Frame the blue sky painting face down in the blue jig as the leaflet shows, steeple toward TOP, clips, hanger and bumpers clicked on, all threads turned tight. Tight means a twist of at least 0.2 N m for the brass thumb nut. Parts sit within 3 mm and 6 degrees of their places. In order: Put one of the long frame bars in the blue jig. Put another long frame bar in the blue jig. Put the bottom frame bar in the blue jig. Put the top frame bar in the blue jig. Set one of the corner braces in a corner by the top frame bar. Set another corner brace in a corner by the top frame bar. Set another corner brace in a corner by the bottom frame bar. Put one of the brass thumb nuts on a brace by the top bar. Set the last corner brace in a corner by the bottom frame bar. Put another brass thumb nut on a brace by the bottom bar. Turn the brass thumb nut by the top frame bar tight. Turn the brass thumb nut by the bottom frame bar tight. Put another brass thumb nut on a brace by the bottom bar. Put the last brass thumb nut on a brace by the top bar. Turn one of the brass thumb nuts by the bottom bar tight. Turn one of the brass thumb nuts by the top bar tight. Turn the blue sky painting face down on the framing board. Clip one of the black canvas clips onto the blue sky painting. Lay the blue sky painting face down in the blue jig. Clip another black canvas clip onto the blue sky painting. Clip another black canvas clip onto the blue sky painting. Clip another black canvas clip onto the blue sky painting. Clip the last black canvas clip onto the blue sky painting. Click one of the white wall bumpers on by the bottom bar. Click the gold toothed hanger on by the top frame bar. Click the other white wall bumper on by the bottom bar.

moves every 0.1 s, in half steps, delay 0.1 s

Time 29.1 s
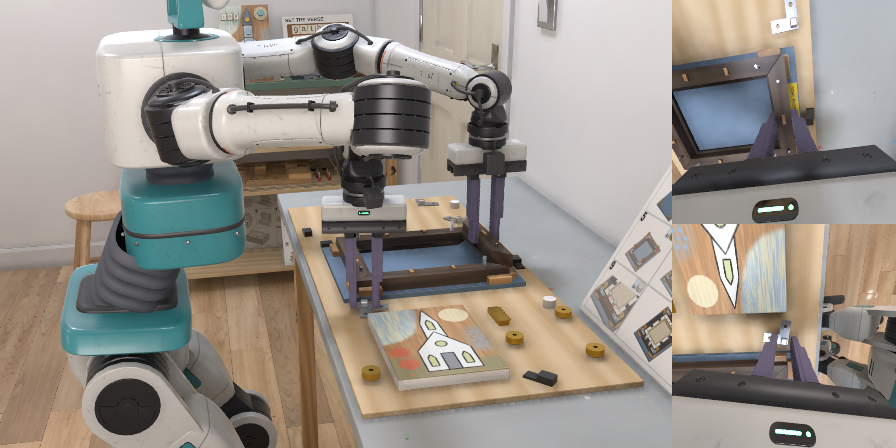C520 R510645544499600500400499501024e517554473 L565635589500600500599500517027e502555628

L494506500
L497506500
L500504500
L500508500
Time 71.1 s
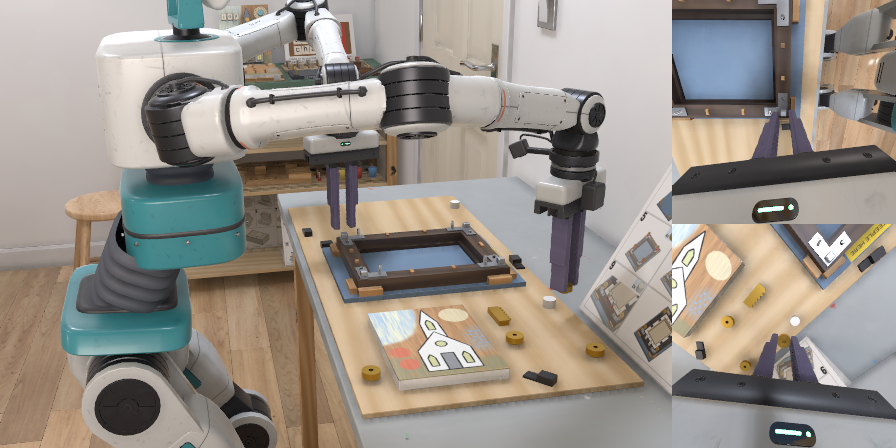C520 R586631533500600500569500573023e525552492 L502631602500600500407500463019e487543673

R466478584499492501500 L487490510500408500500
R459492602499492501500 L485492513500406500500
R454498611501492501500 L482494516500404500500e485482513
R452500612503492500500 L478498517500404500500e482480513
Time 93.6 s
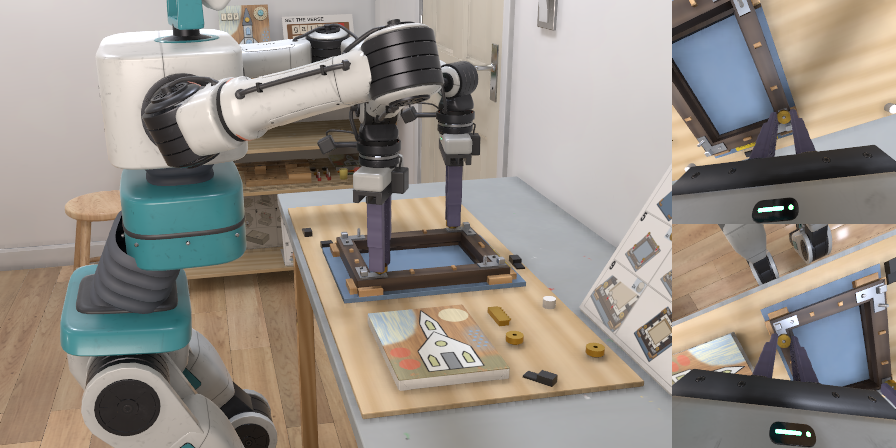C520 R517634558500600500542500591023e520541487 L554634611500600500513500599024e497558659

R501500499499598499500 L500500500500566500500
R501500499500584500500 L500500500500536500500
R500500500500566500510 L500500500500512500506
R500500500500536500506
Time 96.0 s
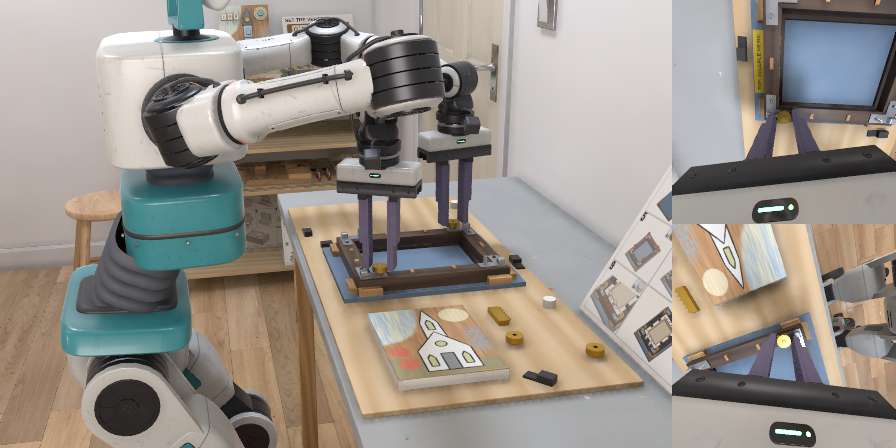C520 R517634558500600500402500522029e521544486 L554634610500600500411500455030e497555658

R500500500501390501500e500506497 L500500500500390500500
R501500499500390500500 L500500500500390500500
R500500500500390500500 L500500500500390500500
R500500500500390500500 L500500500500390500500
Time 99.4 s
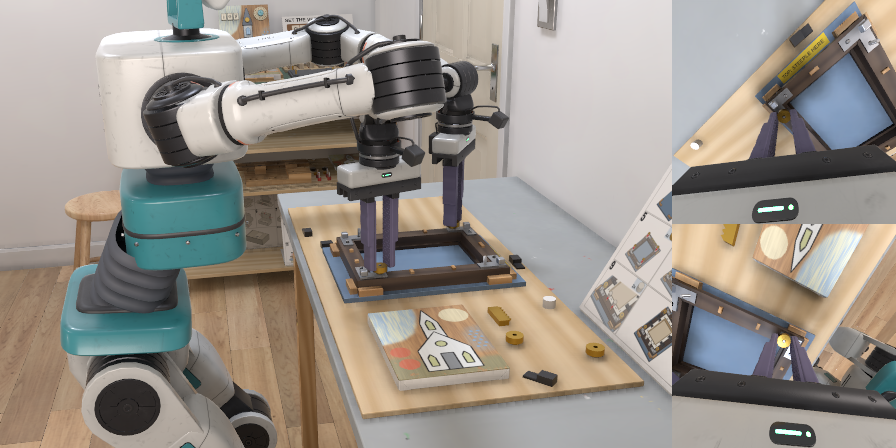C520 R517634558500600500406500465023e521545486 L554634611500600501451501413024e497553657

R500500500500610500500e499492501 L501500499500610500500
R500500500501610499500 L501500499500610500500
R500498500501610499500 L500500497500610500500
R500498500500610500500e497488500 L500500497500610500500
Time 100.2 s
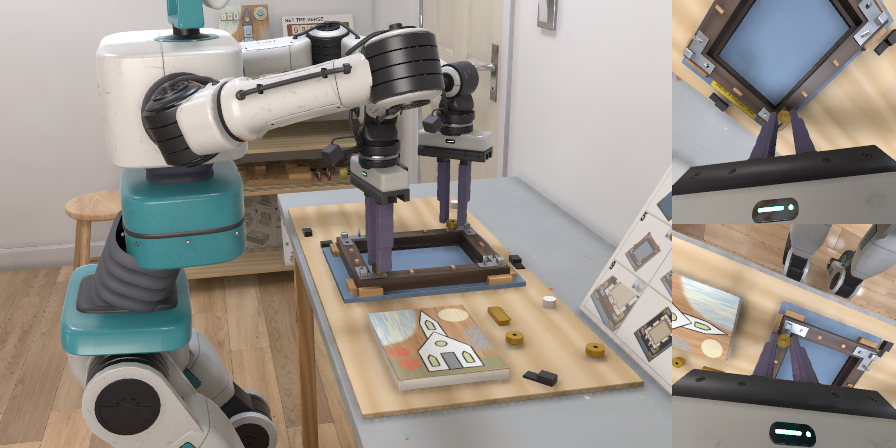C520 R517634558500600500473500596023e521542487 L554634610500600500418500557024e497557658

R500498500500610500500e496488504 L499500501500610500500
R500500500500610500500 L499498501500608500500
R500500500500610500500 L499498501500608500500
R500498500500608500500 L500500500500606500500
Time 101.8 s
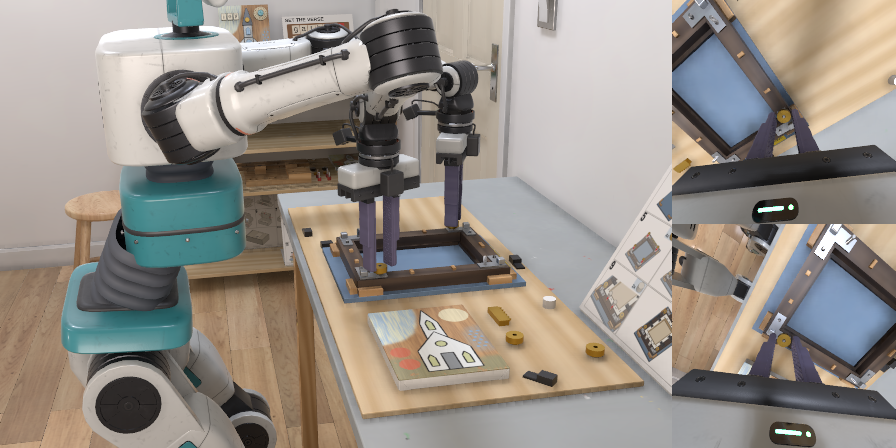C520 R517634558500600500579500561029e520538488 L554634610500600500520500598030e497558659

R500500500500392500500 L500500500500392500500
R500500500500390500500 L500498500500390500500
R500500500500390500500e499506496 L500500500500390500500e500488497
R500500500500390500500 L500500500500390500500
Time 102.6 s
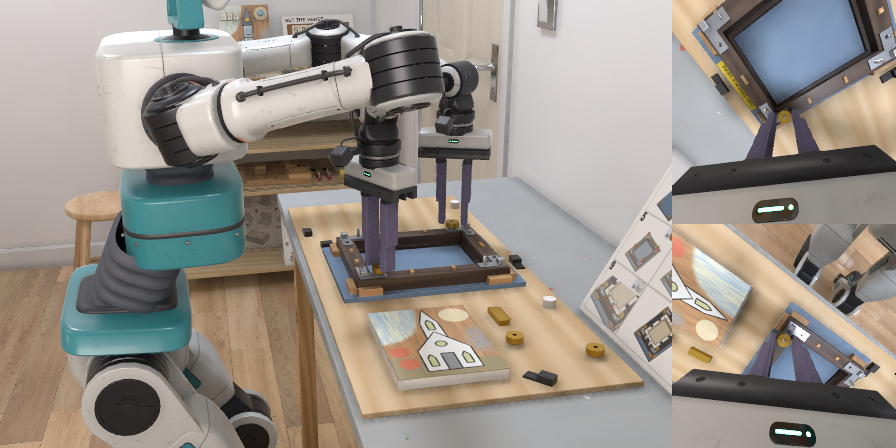C520 R517634558500600500433500574029e521543487 L554634610500600500401500513030e497556658

R500500500500390500500e501508499 L500500500499390499500
R500500500500390500500 L500498500500390500500
R500500500500390500500 L500498500500390500500
R500500500500390500500e500504497 L500500500500390500500
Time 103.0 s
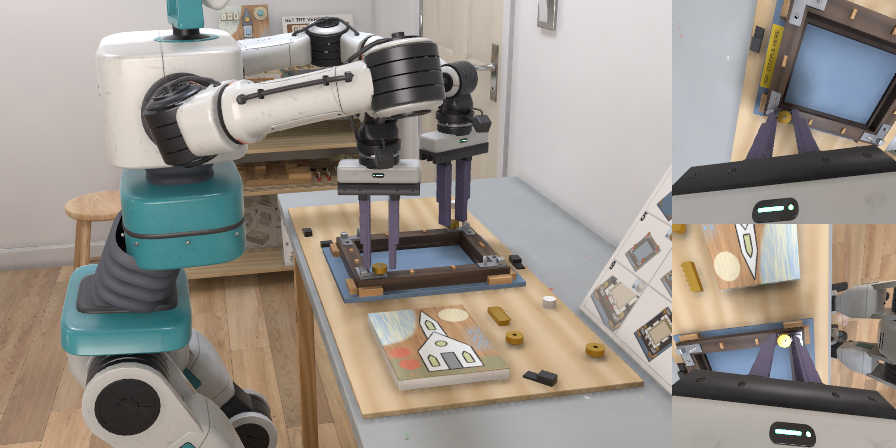C520 R517634558500600500400500500029e521544486 L554634610500600500424500436030e497555658

R500500500500390500500 L500500500500390500500
R500500500500390500500 L500500500500390500500e500484494
R500500500499390501500 L500500500500390500500
R499500499499390501500e501504501 L500500500500390500500
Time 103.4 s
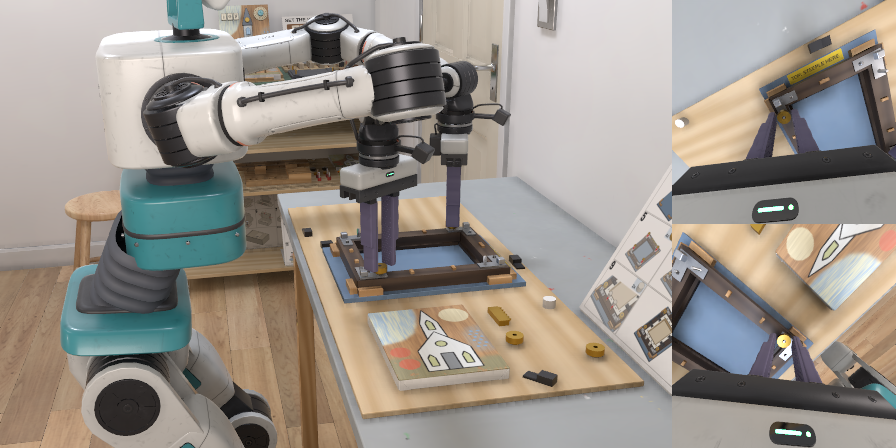C520 R517634558500600500433500426029e521546486 L554634611500600500496500400030e497553657

R500500500500390500500 L500502500500390500500
R500500500500390500500 L500500500500390500500
R500500500500390500500e500502500 L500498500500390500500
R500500500500390500500 L500500500500390500500
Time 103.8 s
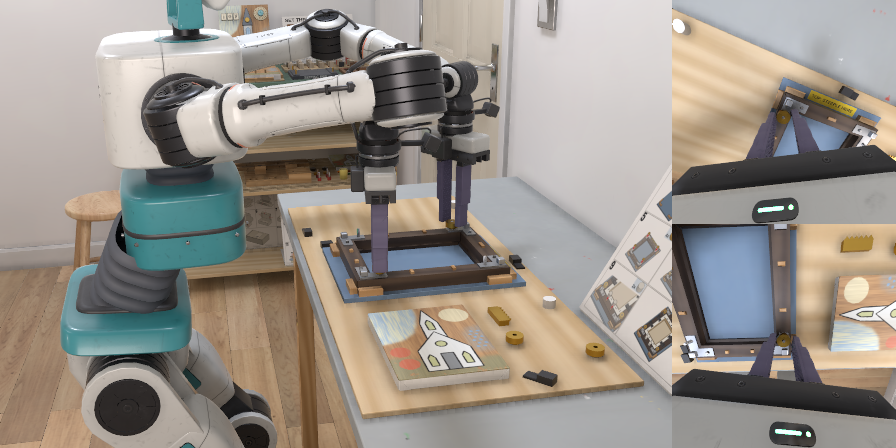C520 R517634558500600500509500400029e522548486 L554634610500600500572500430030e497550656

R500500500500390500500 L500500500500390500500
R500500500500394500500e501506501 L500500500500392500500
R500500500500408500500 L500500500500408500500
R500500500500428500491 L500500500500430500491
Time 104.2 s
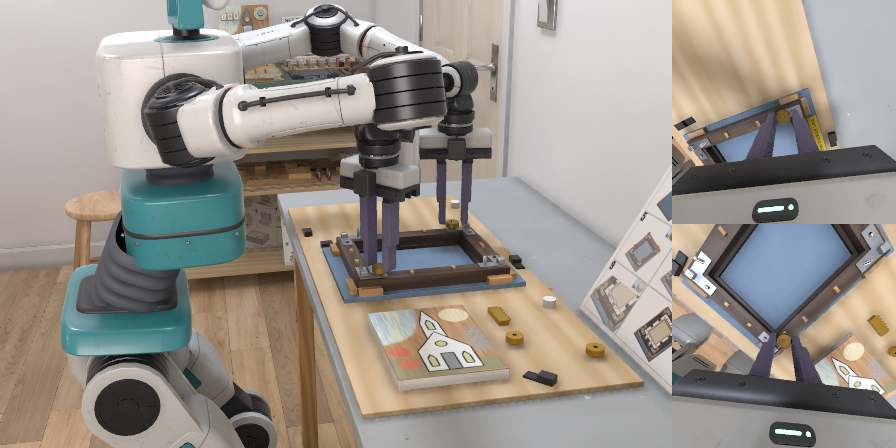C520 R517634558500600500578500438029e522548485 L554634611500600500600500504030e497548655

R500500500500460500500 L500500500500460500500
hold
hold
hold
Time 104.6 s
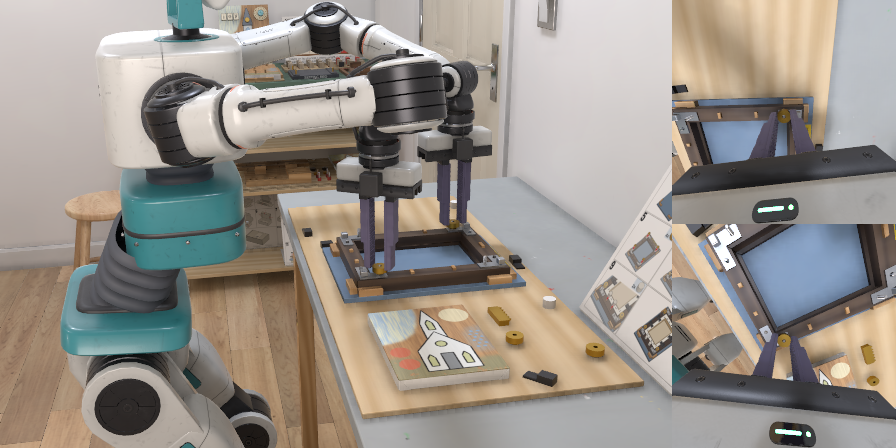C520 R517634558500600500591500459023e522549485 L554634610500600500596500528024e497547655

hold
R500500500500528500500 L500500500500528500500
R500500500500558500500e499490501 L500500500500558500500
R500500500500584500500 L500500500500584500500
R500500500500602500500 L500500500500602500500
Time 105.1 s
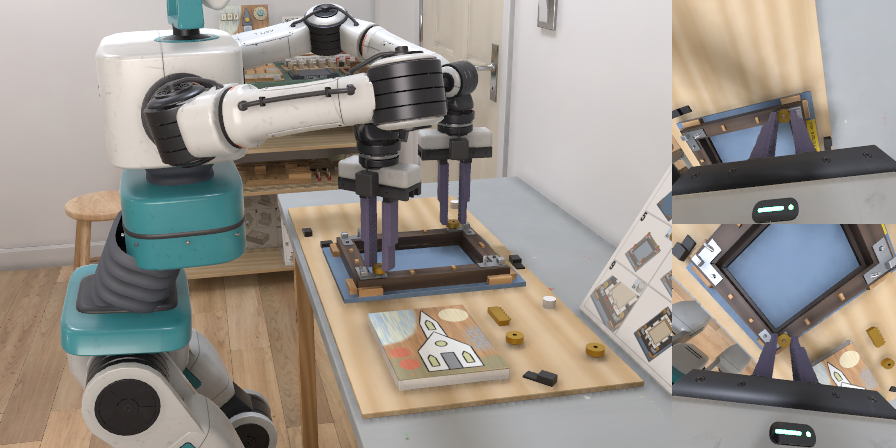C520 R517634558500600500576500435023e522548485 L554634610500600500600500499024e497548655

R500500500500608500500 L500500500500608500500
R500500500500610500500e499490501 L500500500500610500500
R500500500500610500500 L500500500500610500500
R500500500500610500500 L500500500500610500500
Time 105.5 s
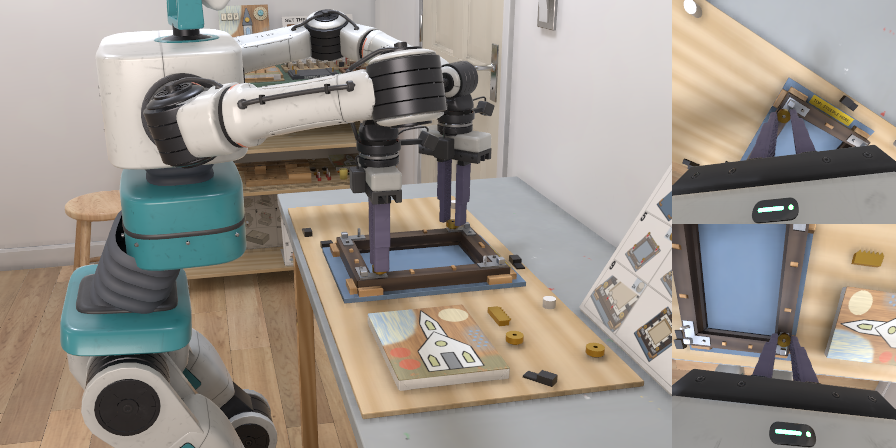C520 R517634558500600500504500400023e522547485 L554634610500600500568500427024e497551657

R500500500500610500500 L500500500500610500500e500504503
R500500500500610500500 L500500500500610500500
R500500500500612500500e499490501 L501500499500610500500
R500500500500612500500 L501500499500610500500
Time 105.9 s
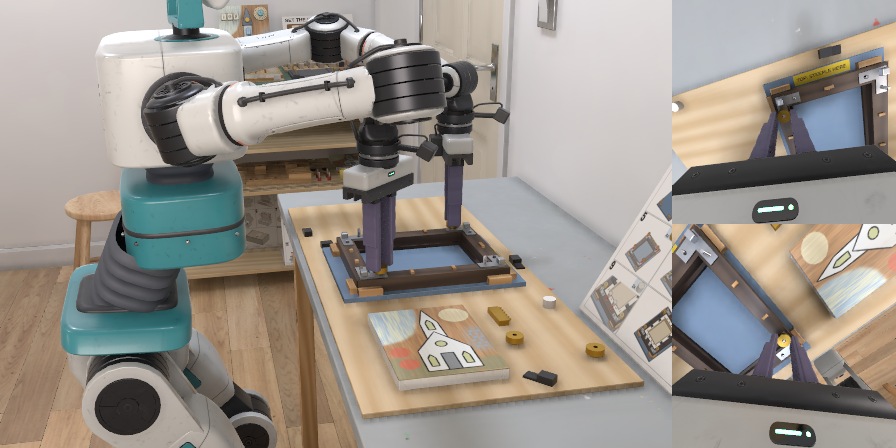C520 R517634558500600500429500430023e522546486 L554634611500600500492500400024e497552657

R500500500500610500500 L501500499500610500500
R500500500500610500500e499492499 L501500499499610499500
R500500500500610500500 L501500499499612499500
R500500500500610500500 L501500499500612500500
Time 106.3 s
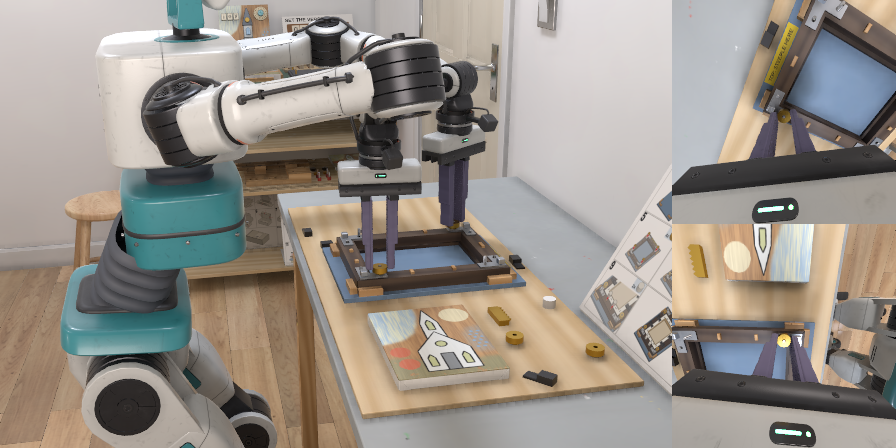C520 R517634558500600500400500506023e521545486 L554634611500600500421500439024e497554658

R500500500500610500500e499490501 L500500497500610500500
R500500500500610500500 L500500497500610500500
R500500500500610500500 L499500499500610500500
R500500500500610500500e497486500 L500500500500610500500
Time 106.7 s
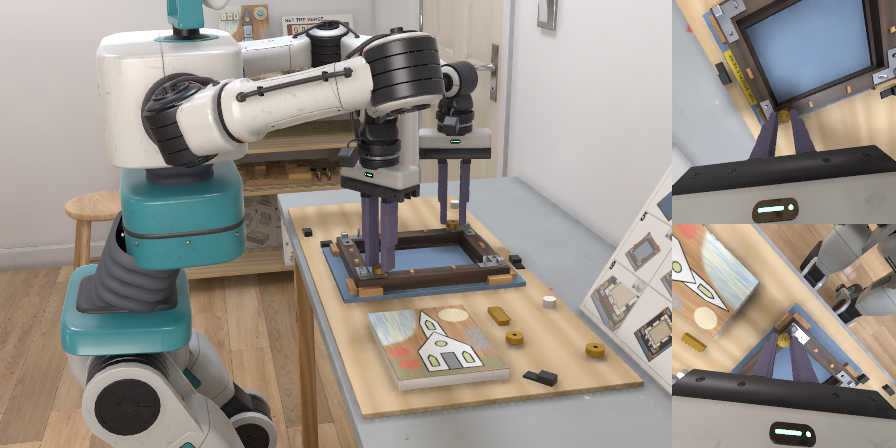C520 R517634558500600500437500578023e521543487 L554634611500600500402500518024e497556658

R500498500500610500500 L500500500500610500500
R500498500500610500500 L501500501500610500500
R500500500500610500500 L500500500500610500500e501500499
R501500499500610500500 L499500501500610500500
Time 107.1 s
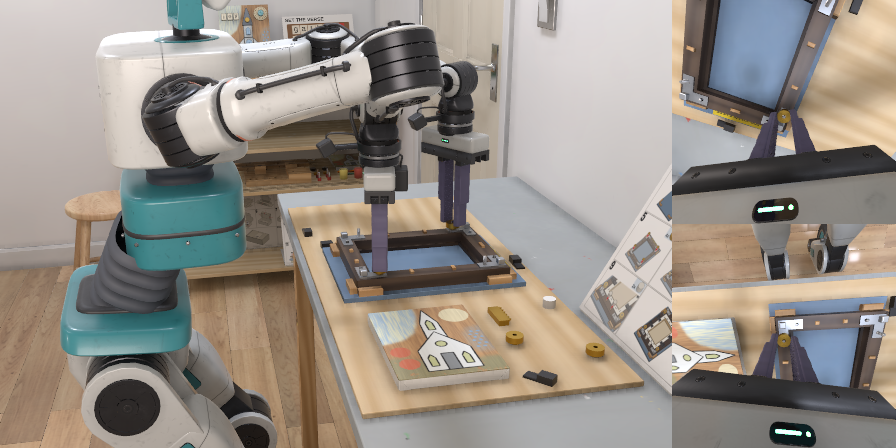C520 R517634558500600500515500599023e520541487 L554634610500600499447501585024e497558659

R500500500499610499500 L499500501501610501500
R500498500500608500500e497488506 L500500500501608501500
R500498500500592500500 L500500500501592499500
R500500500500572500506 L500500500500570497510
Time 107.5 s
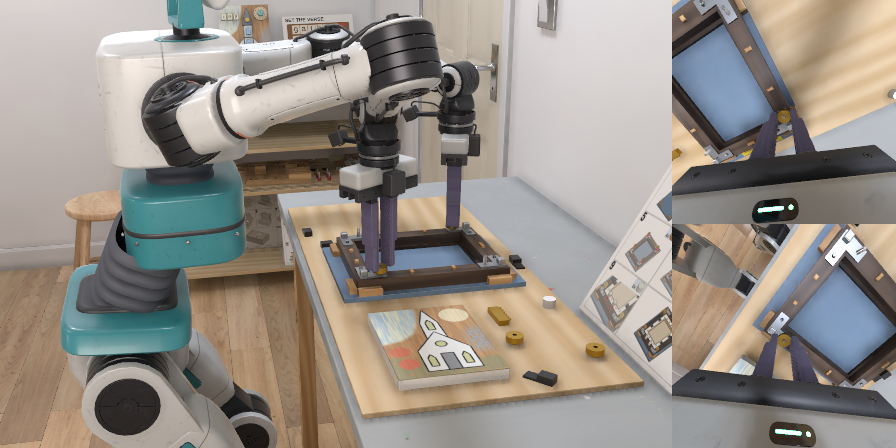C520 R517634558500600500582500558023e520539488 L554634610499600500525500597024e497559658

R500500500500540500500 L500500500500540500506
hold
R500500500500502500500
R500500500
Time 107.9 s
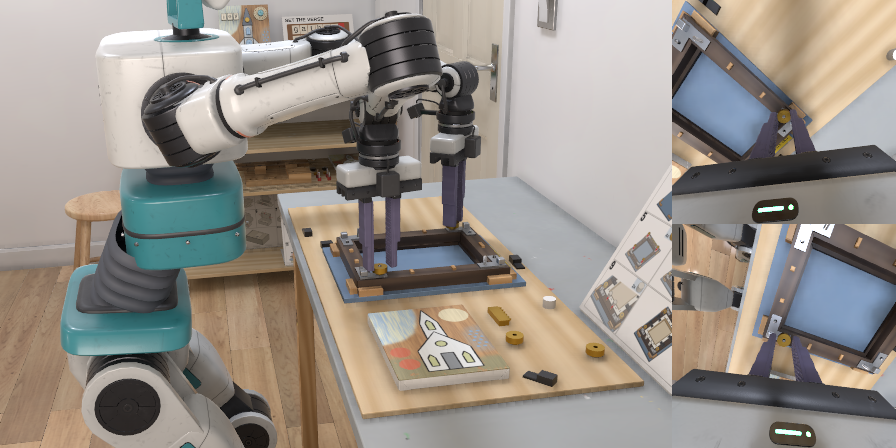C520 R517634558500600500594500535029e520538488 L554634610500600500548500588029e497559659

hold
R500500500500494500500 L500498500500496500500
R500500500500472500500 L500500500500472500500
R500502500500444500500 L500502500500444500500
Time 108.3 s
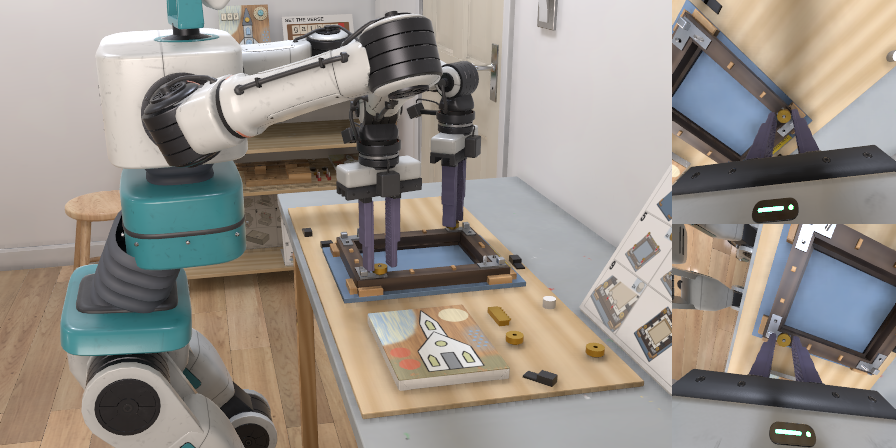C520 R517634558500600500592500539029e520538488 L554634610500600500544500590030e497559659

R500502500500418500500e500504500 L500502500500418500500
R500502500500400500500 L500500500500400500500
R500500500500392500500 L500500500500392500500e499486499
R500500500500390500500 L500500500500390500500
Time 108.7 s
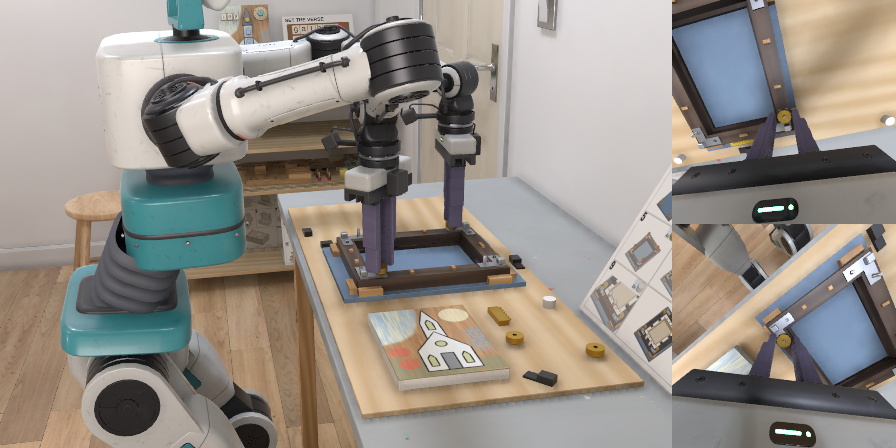C520 R517634558500600500549500587029e520540488 L554634610500600500481500598030e497559659

R500500500500390500500e503504497 L500500500500390500500
R500500500500390500500 L500500500500390500500
R500500500500390500500 L500500500500390500500
R500500500500390500500 L500502500500390500500
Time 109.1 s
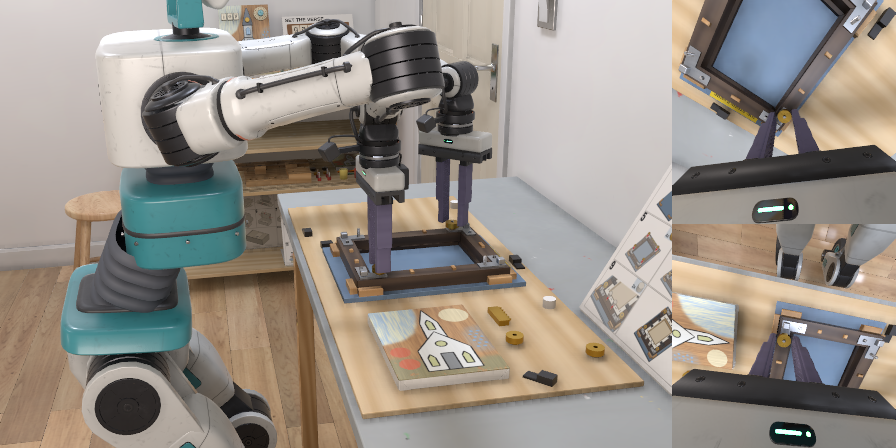C520 R517634558500600500469500595029e521542487 L554634611500600500415500552030e497556658

R500500500500390500500e500504497 L500500500500390500500
R500500500500390500500 L500498500500390500500
R500500500500390500500 L500498500499390499500
R500500500500390500500e501508496 L500500500499390499500
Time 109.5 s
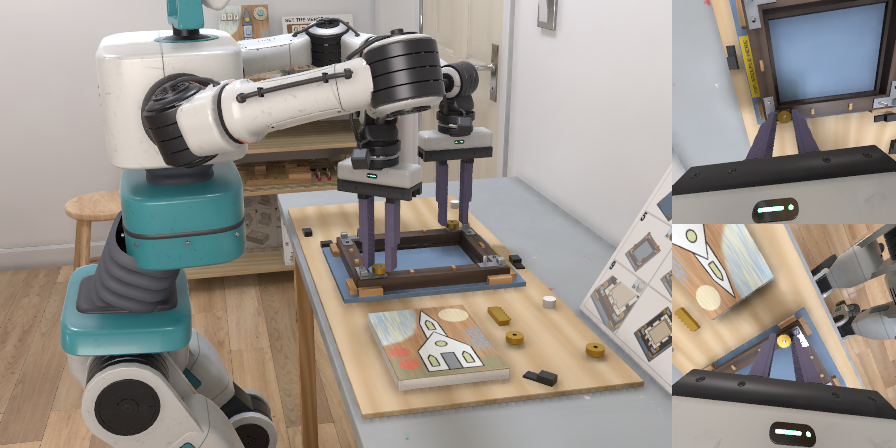C520 R517634558500600500409500541029e521544487 L554634610500600500404500472030e497555658

R500500500501390501500 L500500500500390500500
R500500500500390500500e500504497 L500500500500390500500
R500500500500390500500 L500500500500390500500
R499500501500390500500 L500500500500390500500
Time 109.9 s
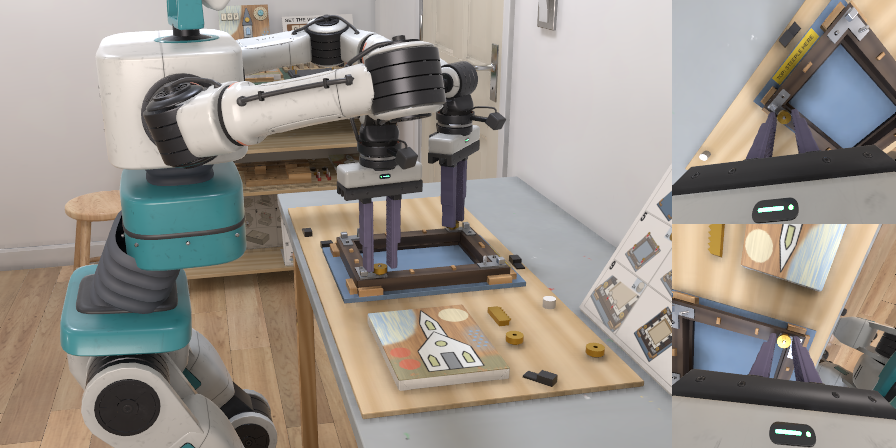C520 R517634558500600500408500460029e521545486 L554634610500600500456500410030e497554658

R500500500500390500500e501506501 L500500500500390500500
R499500499500390500500 L500500500500390500500
R499500499500390500500 L500500500500390500500
R500500500500390500500e500500500 L500500500500390500500
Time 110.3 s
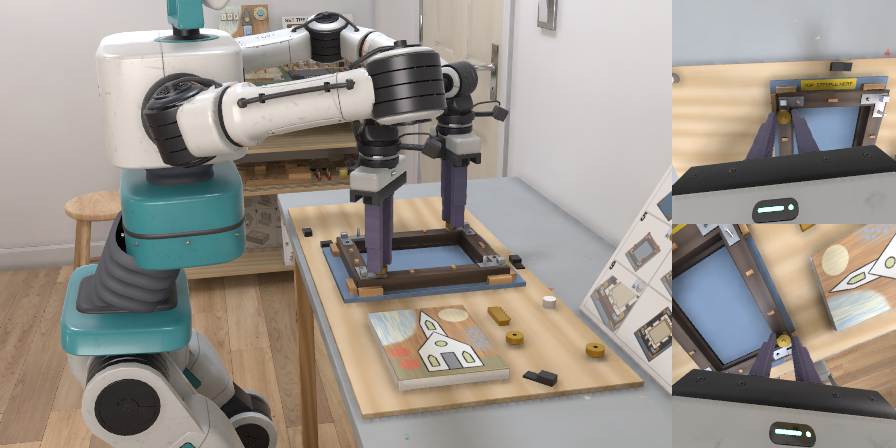C520 R517634558500600500468500405029e521547486 L554634611500600500537500407030e497552657

R503500500500390500500 L500500500500390500500
R501500501499390499500 L500500500500390500500
R500500500499390499500 L500500500500390500500
R499500499500392500500e500502500 L500500500500392500500
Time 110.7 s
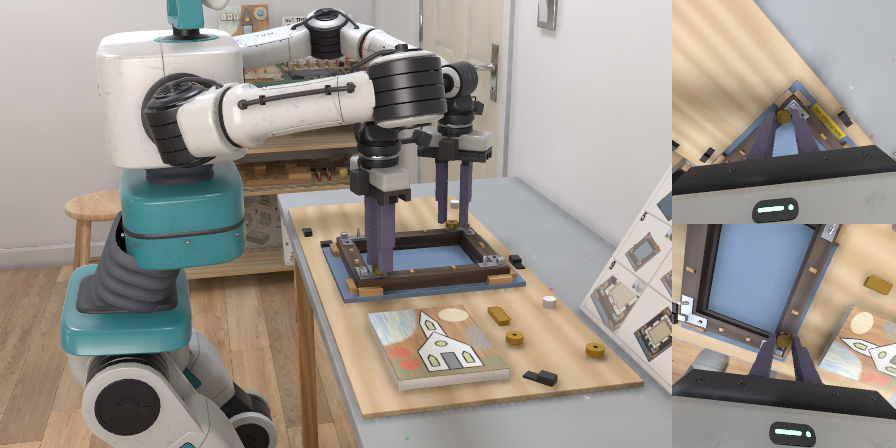C520 R517634558500600500548500412029e522548485 L554634610500600500594500465030e497550656

R499500499500408500500 L499500499500408500500
R500500500500430500491 L500500500500430500491
R500500500500460500500 L500500500500462500500
L500500500500488500500
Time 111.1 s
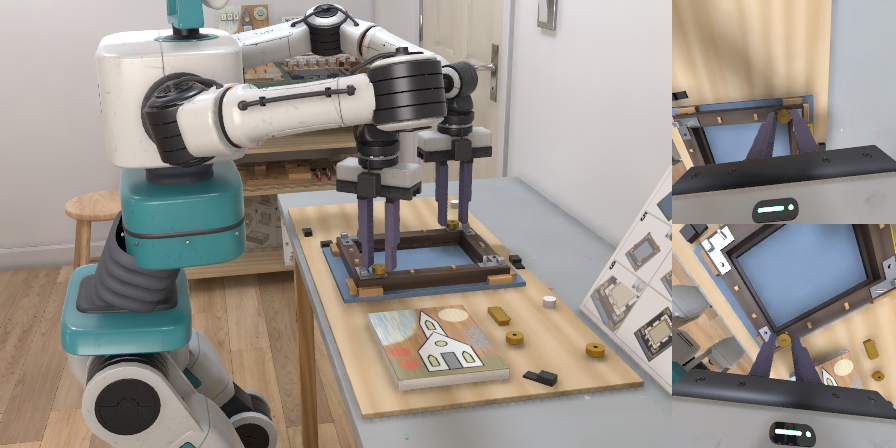C520 R517634558500600500590500457029e522549485 L554634611500600500597500526030e497548655

R500500500
L500500500
hold
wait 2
R500500500500526500500 L500500500500524500500
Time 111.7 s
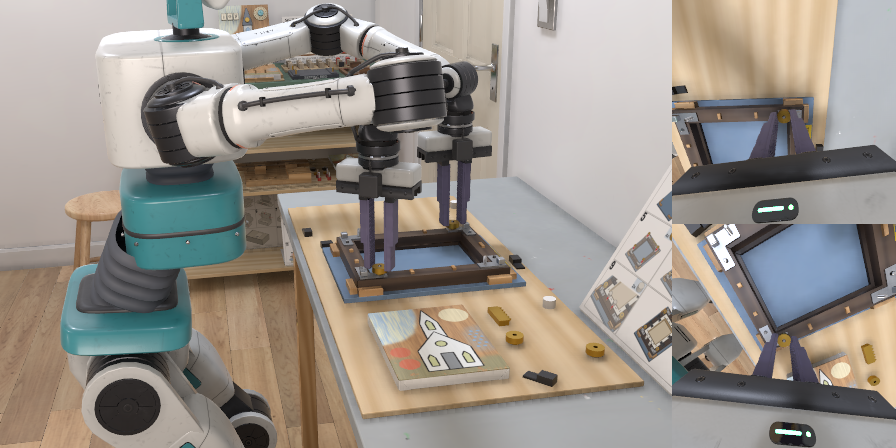C520 R517634558500600500591500459023e522549485 L554634610500600500596500528024e497548655

R500500500500554500500 L500500500500554500500
R500500500500578500500e499490504 L500500500499578501500
R500500500500594500500 L500500500500592500500e500506503
R500500500500602500500 L500500500500600500500
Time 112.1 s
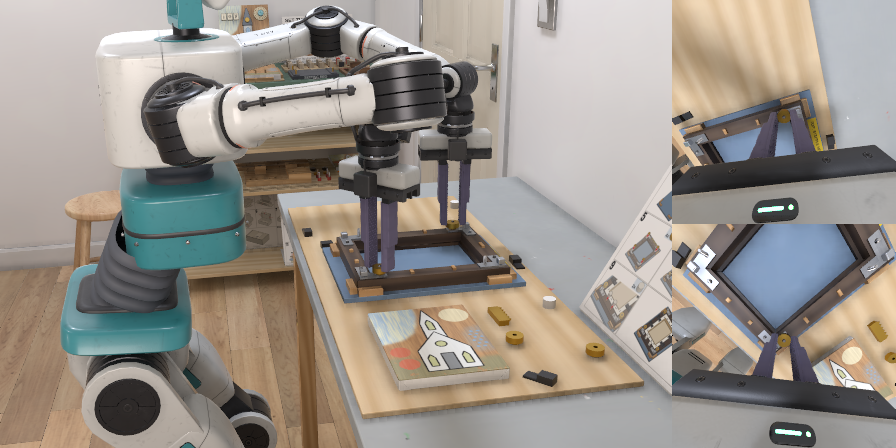C520 R517634558500600500571500429023e522548485 L554634610500600500600500492024e497549656

R500500500500604500500 L500500500500602500500
R500500500500604500500 L500500500500600500500
R501500499500602500500e499494501 L500500500500600500500
R501500499500602500500 L500500500500602500500
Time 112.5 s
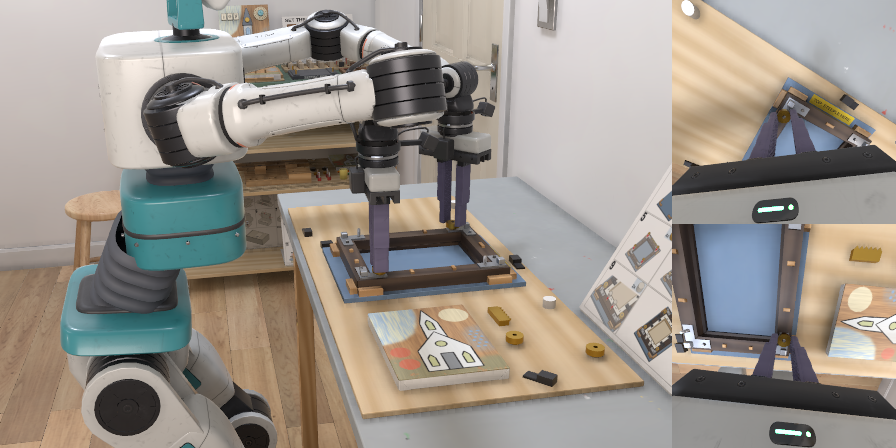C520 R517634558500600500501500400023e522547486 L554634610500600500567500426024e497551657

R500500500500604500500 L500500500500602500500
R500500500500604500500e499490501 L500500500500602500500
R500500500500602500500 L500500500500602500500
R500500500500602500500 L501500499500600500500
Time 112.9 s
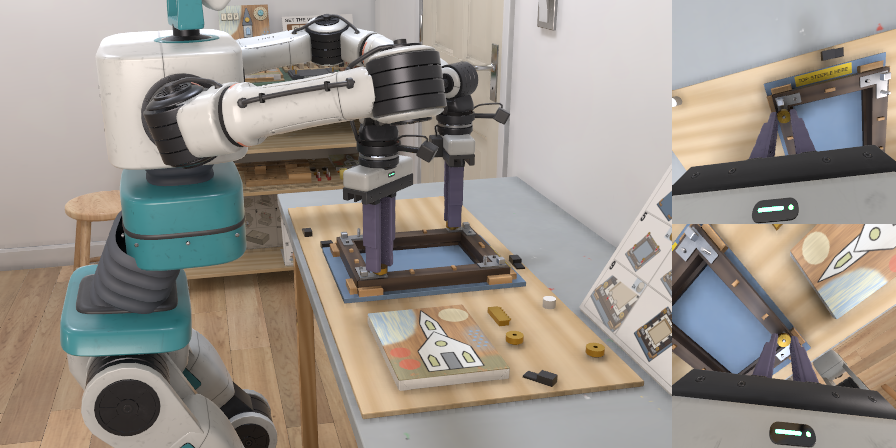C520 R517634558500600500430500428023e521546486 L554634611500600500497500400024e497553657

R500500500500604500500 L501500499500600500500
R500500500500604500500e499492501 L501500499499602499500e500500503
R500500500500602500500 L501500499499602499500
R499500499500602500500 L501500499500602500500
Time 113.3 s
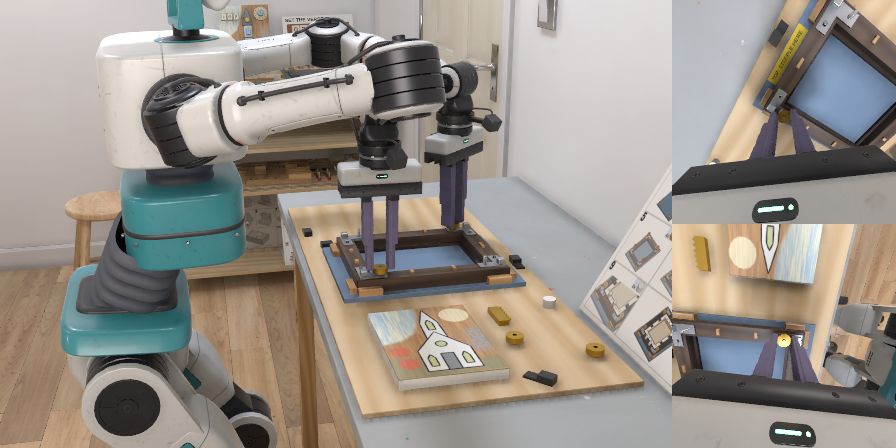C520 R517634558500600500400500498023e521545486 L554634611500600500429500430024e497554658

R499500499500604500500e499490501 L500500500500602500500
R500500500500604500500 L500500500500600500500
R500500500500602500500 L500500500500600500500
R500500500500602500500 L500500500500602500500
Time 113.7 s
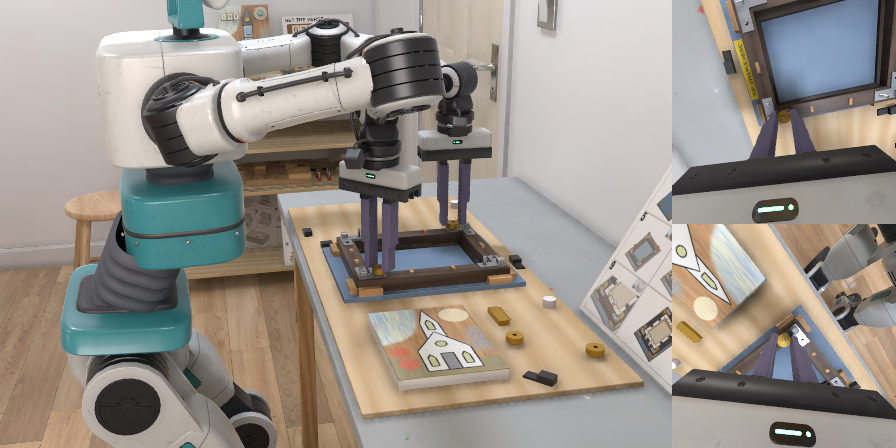C520 R517634558500600500427500569023e521543486 L554634611500600500400500499024e497556658

R500500500500602500500e497486503 L500500500500602500500
R500500500500604500500 L500498500500602500500
R500498500500600500500 L500498500500598500500
R500498500500586500500 L500500500500584500500
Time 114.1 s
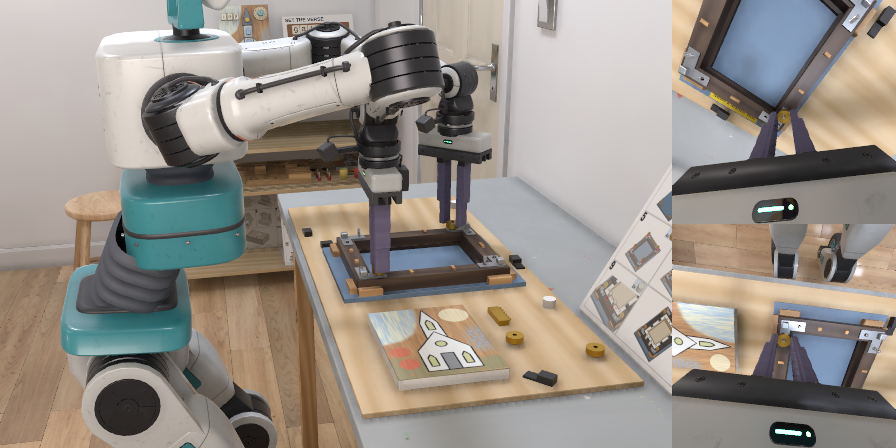C520 R517634558500600500496500600023e521541487 L554634610500600500427500569024e497557659

R500500500500566500510 L500500500500564500506
R500500500500538500506 L500500500500536500500
hold
L500500500500502500500
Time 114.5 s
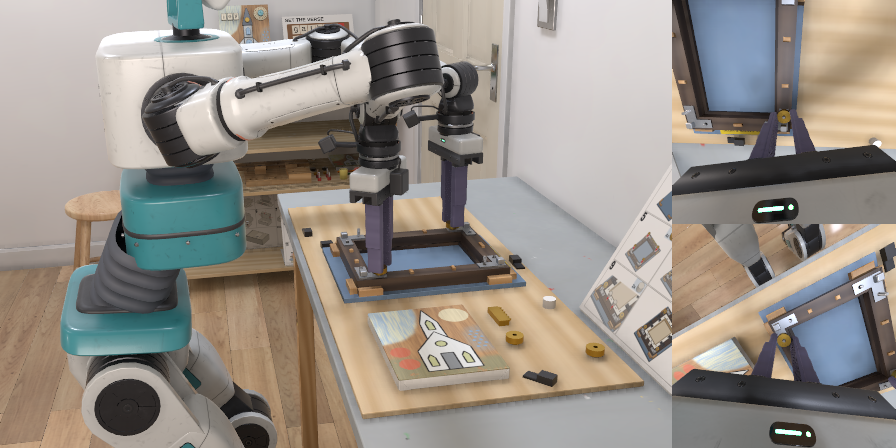C520 R517634558500600500544500590034e520541487 L554634610500600500468500595025e497558659

R500500500500496500500 L500500500500496500500
R500500500500474500500 L500498500500474500500
R500498500500450500500 L500496500500448500500
R500498500500426500500e500500500 L500498500500424500500
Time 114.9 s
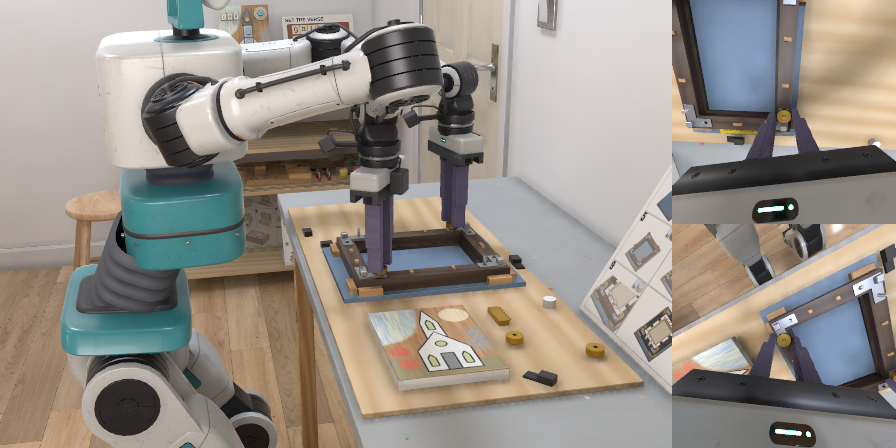C520 R517634558500600500537500593029e521541487 L554634610500600500461500592030e497558659

R500500500500410500500 L500500500500408500500
R501500501500402500500 L500500500500400500500
R504500501500400500500 L500500500500398500500e500486497
R504500504500402500500 L500500500500398500500
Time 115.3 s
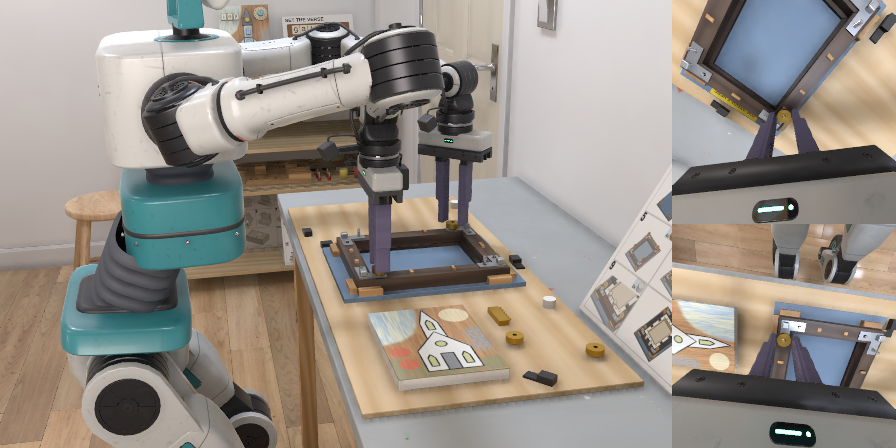C520 R517634558500600500475500597029e521542487 L554634610500600500413500549030e497557659

R503500506500404500500e503502506 L500498500500398500500
R502500507500418500500 L500500500500398500500
R500500506500436500500 L500500500500398500500
R500504503500464500500 L500500500500398500500
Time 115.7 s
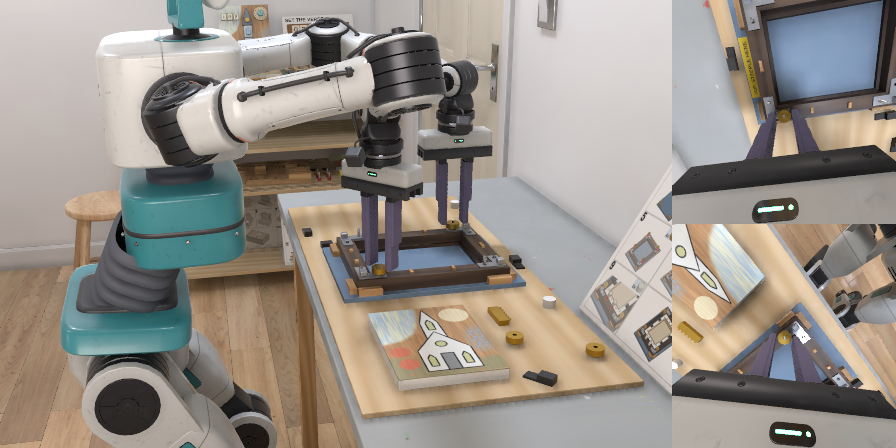C520 R518634559500600500419500558029e521543488 L554634611500600500403500474030e497555658

R500508500 L500500500500398500500
R500510500 L500500500500400500500
R500510500 L500500500500400500500
L500500500500398500500
